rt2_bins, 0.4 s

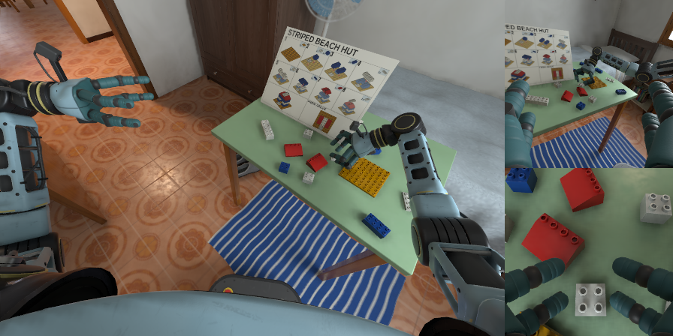R 588 -222 743, 12 68 -72, 99 -17 0, 38, tips 19 -27 112, 19 27 112, -19 27 112, -19 -27 112. L 431 281 1030, 29 -95 -13, -93 -31 21, 112, tips 19 66 131, 19 -66 131, -19 -66 131, -19 66 131. Base. Camera 125 9 1260, 58 7 -81, 12 -99 0

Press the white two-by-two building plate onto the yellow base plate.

0 128 128 123 128 128 128 168 128 128 128 128 128 128 128 128 128 128 128 128 128 128 128 128 128 128 0 128 128 128 128 128 128 128 128 128 128 128 128 128 128 128
